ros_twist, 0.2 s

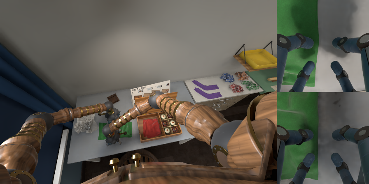R 350 159 52, -1 0 -100, -65 76 1, 60, tips 0 -40 179, 39 0 179, 0 40 179, -40 0 179. L 538 149 54, -1 0 -100, 76 65 0, 60, tips 0 40 178, 39 0 179, 0 -39 179, -39 0 178. Base. Camera 108 -11 1126, 55 -11 -83, -19 -98 0

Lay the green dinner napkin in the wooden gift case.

right_twist: {linear: {x: 0.003, y: 0.010, z: -0.012}, angular: {x: 0.00, y: 0.00, z: 0.00}}
right_gripper: {position: 0.061}
right_thumb: {thumb_x: 0.000, thumb_y: 0.000, thumb_z: 0.000}
right_index: {index_x: 0.000, index_y: 0.000, index_z: 0.000}
right_middle: {middle_x: 0.000, middle_y: 0.000, middle_z: 0.000}
right_ring: {ring_x: 0.000, ring_y: 0.000, ring_z: 0.000}
left_twist: {linear: {x: -0.001, y: -0.008, z: -0.014}, angular: {x: 0.00, y: 0.00, z: 0.00}}
left_gripper: {position: 0.060}
left_thumb: {thumb_x: 0.000, thumb_y: 0.000, thumb_z: 0.000}
left_index: {index_x: 0.000, index_y: 0.000, index_z: 0.000}
left_middle: {middle_x: 0.000, middle_y: 0.000, middle_z: 0.000}
left_ring: {ring_x: 0.000, ring_y: 0.000, ring_z: 0.000}
cmd_vel: {linear: {x: 0.000, y: 0.000}, angular: {z: 0.00}}
